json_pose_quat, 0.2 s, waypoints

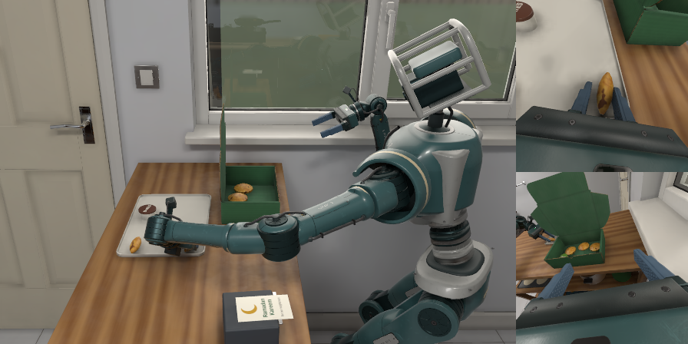R 451 -148 202, 66 65 -38, 70 -71 0, 110. L 512 449 19, 28 -71 -65, -93 -36 0, 36. Base. Camera -314 1252 765, 54 -73 -42, -80 -60 1
{"right": {"position": [0.451, -0.148, 0.202], "rotation": [0.214, -0.768, -0.315, -0.515], "gripper": 0.110}, "left": {"position": [0.512, 0.449, 0.019], "rotation": [0.237, 0.748, -0.513, 0.347], "gripper": 0.036}, "base": [0.000, 0.000, 0.000]}

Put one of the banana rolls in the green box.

{"left": {"position": [0.512, 0.450, 0.020], "rotation": [0.237, 0.748, -0.514, 0.347], "gripper": 0.030}, "base": [0.000, 0.000, 0.001]}
